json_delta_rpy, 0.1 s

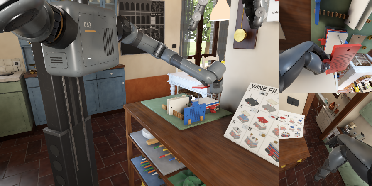R 555 -145 521, 0 0 -100, 100 0 0, 96, tips 17 -13 122, 29 106 123, 6 107 125, -18 107 121. L 515 572 199, -10 99 -12, -17 11 98, 6, tips 17 -38 123, 25 -60 125, 6 -60 124, -13 -54 121. Base. Camera 569 -582 499, -42 86 -30, 90 43 -3

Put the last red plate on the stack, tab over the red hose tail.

{"left": {"position": {"x": -0.2, "y": 2.5, "z": -10.5}, "rotation": {"roll": 2.3, "pitch": 2.8, "yaw": 0.2}, "grip": 0.00}}
